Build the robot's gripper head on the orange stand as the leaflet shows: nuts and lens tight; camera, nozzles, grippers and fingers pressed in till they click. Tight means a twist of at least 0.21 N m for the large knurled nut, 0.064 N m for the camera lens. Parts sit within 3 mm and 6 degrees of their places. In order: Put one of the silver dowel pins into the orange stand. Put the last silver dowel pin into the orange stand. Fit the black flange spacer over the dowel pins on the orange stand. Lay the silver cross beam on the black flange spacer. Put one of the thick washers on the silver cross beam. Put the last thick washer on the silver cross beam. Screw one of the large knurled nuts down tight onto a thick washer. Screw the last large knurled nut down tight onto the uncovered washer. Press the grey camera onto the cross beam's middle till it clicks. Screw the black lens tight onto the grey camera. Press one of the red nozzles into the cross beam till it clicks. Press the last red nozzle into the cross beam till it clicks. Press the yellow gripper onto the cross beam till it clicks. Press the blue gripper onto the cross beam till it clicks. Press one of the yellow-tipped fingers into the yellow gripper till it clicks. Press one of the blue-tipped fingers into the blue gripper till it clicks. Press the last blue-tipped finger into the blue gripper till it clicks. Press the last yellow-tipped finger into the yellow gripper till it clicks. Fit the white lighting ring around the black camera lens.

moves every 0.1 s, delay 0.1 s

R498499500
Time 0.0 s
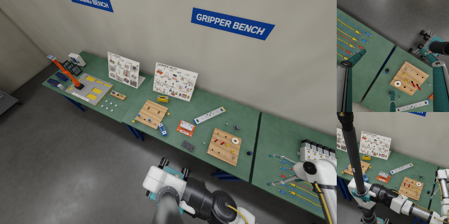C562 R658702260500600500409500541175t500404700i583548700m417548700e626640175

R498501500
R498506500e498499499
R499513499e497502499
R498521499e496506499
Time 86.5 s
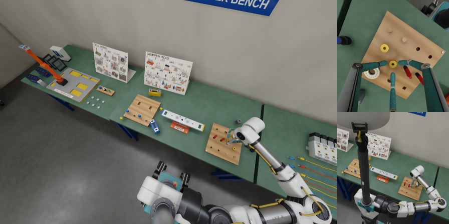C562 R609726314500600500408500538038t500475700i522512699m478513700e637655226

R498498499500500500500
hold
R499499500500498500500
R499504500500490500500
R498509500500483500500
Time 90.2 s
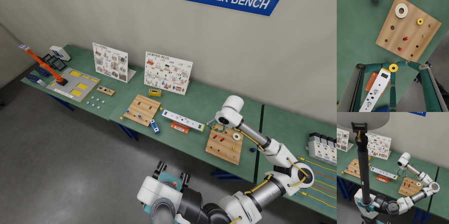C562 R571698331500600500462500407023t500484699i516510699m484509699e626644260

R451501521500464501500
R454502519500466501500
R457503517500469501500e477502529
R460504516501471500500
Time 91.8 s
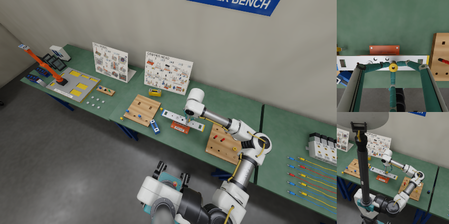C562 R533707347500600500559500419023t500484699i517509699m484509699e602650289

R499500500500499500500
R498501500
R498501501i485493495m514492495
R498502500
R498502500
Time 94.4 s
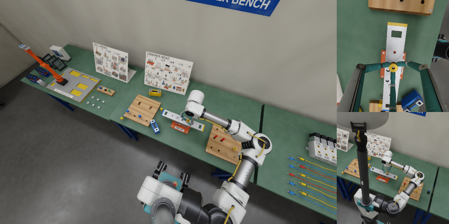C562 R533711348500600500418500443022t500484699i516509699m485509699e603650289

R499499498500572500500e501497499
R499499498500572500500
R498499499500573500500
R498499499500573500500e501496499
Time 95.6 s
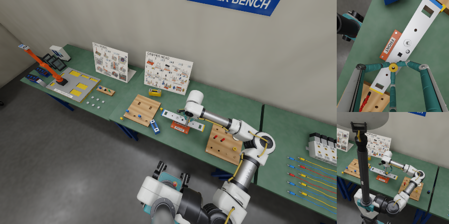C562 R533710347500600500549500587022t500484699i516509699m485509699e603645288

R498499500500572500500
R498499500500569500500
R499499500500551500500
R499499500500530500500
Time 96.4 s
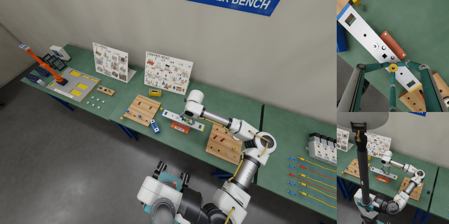C562 R533711347499600499600500490022t500484699i516509699m485509699e603644288

Rt500513496i481490493m518489493
Rt500504499i494497498m506496498
Rt500499500i501500500m499500500
Rt500499500i501501500m499501500
Rt500499500i501501500m498501500
R498500500t500498500i501501500m498501500
Rt500497500i502501500m498501500
hold
Rt500498500i500501500
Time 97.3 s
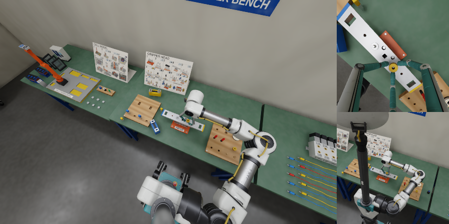C562 R533711347499600499600500490031t500479700i520511699m481511699e603644288

hold
R499499499500496499500t500499500
R499499499500476499500m499500500e500499500
R499498499500452500500
R499498500500436500500i500499500
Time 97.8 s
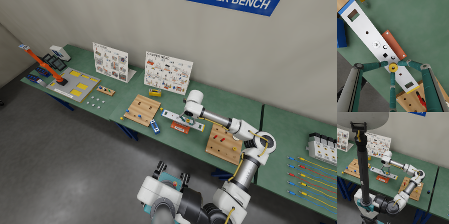C562 R533711347500600499600500507033t500477700i519512699m480511699e603644289

R499498500500430500500
R499499500500429500500e502506499
R499499499500429500500
R499499499500429500500
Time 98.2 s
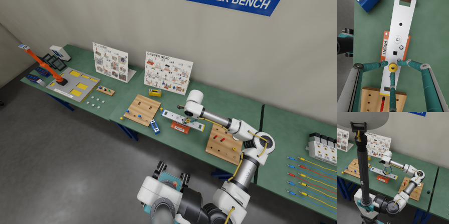C562 R533711347500600500560500580033t500477700i520511699m480511699e603645289

R499499499500428500500e500504500
R499499500500428500500
R499499499500428500500
R499499499500429500500
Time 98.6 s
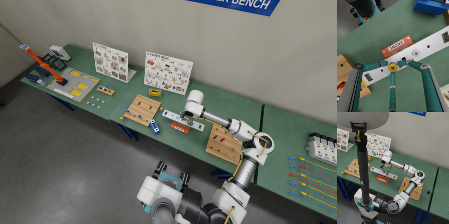C562 R533711347500600500476500597033t500477700i520511699m480511699e603647289

R499499499500429500500e502503499
R499499500500429500500
R499499500500428500500
R499499500500428500500
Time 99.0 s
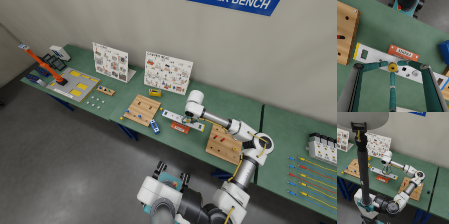C562 R533710347500600500410500543033t500477700i520511699m480511699e603648288

R499499499501428500500e501503499
R498499499501429500500
R498499499501429500500
R498499499500429499500
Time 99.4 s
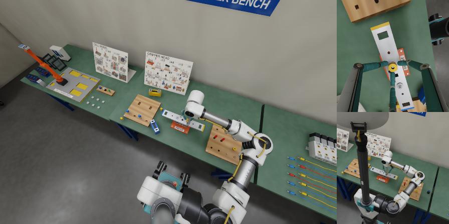C562 R533711347499600500409499458033t500477700i520511699m480511699e603649289

R499499500500428499500e500502500
R499499500500428499500
R499499500500428500500
R499499499500429500500
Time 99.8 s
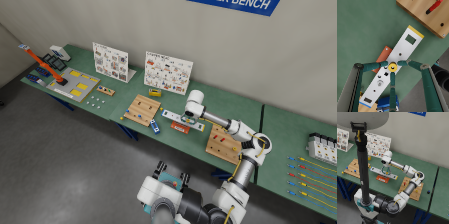C562 R533711347500600500476500403033t500477700i520511699m480511699e603650289

R499499499500429500500e501503499
R498498499501429500500
R498499500500432500500t500503500i498499500m502499500
R498499500500453500500t500505500i496498500m504498500
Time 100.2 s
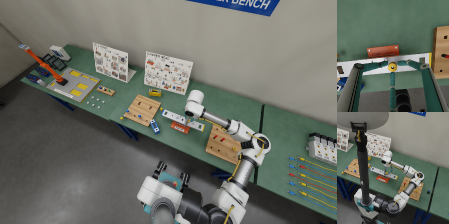C562 R533711347500600500559500419032t500477700i519511699m480511699e603652289

R499499500500476500500t500505500m504498500
R499499499t500505500i496498500m504498500
Rt500504499i497498499m504498499
Rt500511496i488493495m513493495
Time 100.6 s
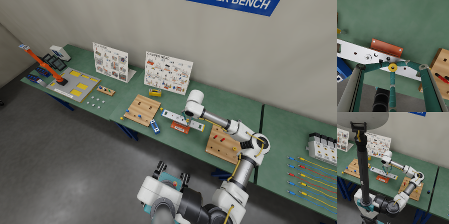C562 R533711347500600500581500442024t500482700i516509699m484509699e603652289

Rt500518493i479488491m521488491
Rt500520492i477486490m524487490
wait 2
R499498499500525500500
R499498499500550500500e502496499
R499499499500567500500
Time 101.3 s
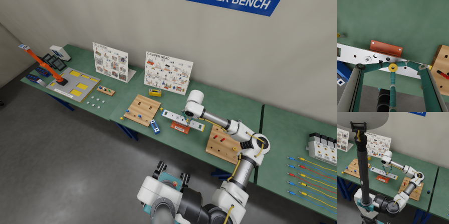C562 R533711347500600500571500430022t500483699i516509699m485509699e603653289

R499499499500571500500
R499498499500572500500
R499498499500573500500e501497499
R499499499500573500500t500519494m521485491
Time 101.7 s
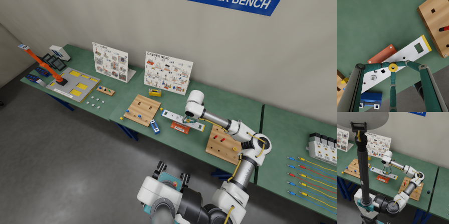C562 R533710347499600500492500400022t500483699i516508699m485509699e603651288

R499499499500573500500
R499499499500573500500e501497499
R499499499500573500500
R498499499500572500500
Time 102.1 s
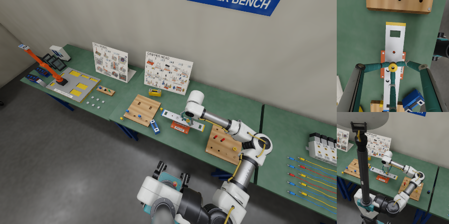C562 R533711347500600501417500445022t500483699i515509699m485509699e603650288

R498499499500572500500
R498499499499572500500e500496500
R498499499499573500500
R498499499500573500500
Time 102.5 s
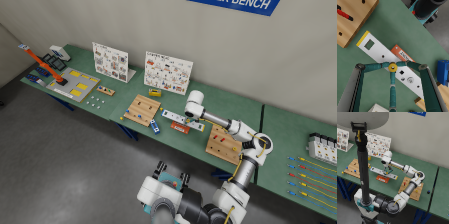C562 R533711347500600501402500520022t500483699i515509699m485509699e603649288

R498499499500573500500
R499499499500572500500e502496498
R499499500500572500500
R499499500500572500500
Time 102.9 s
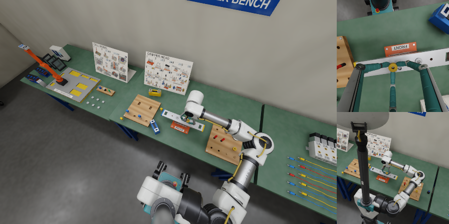C562 R533711347500600500454500589022t500483699i515509699m485509699e603648288

R498499500500573500500
R499499500500573500500i476488490m522485490e502495498
R499499500500573500500
R499499499500572500500
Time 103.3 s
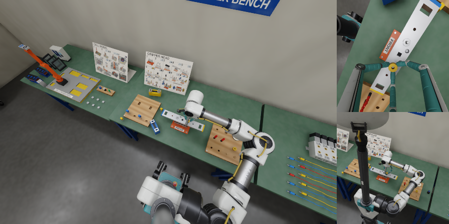C562 R533711347500600500551500586022t500483699i515509699m485509699e603646289

R499499499500572500500
R499499499500571500500e500494499
R499499499500565500500
R499499499500544500500
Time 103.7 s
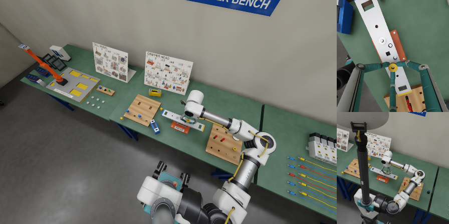C562 R533711347500600500597500525022t500483699i515509699m485509699e603644288

R499499499500522500500
hold
hold
hold
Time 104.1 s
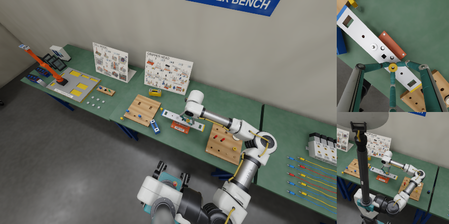C562 R533711347500600500599500486024t500482699i516509699m484509699e603644288

Rt500514495i482490493m517489493
Rt500505499i494497498m506496498
Rt500499500i501500500m499500500
Rt500499500i501501500m499501500
Rt500499500i501501500m498501500
Rt500498500i501501500m498501500
Ri501501500
hold
R499499500500496500500t500499500
R499499500500476500500t500499500i501500500m499501500
R499499500500452500500t500499500
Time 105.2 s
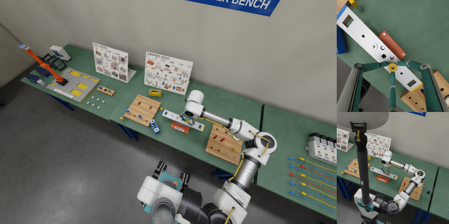C562 R533711347500600500599500488030t500479699i518511699m481511699e603644288

R498499499500436499500t500499500
R498499499500430500500e501504500
R498498499500429500500
R499498500500428500500
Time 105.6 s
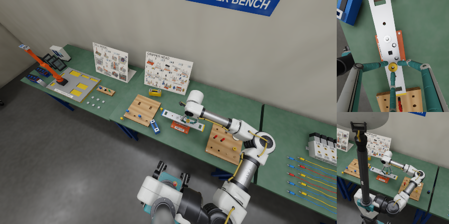C562 R533711347500600499585500552032t500477699i519511699m481511699e603645289

R499499500500428500500
R498499499500428500500e500504500
R498499499500429500500
R498499499501429500500
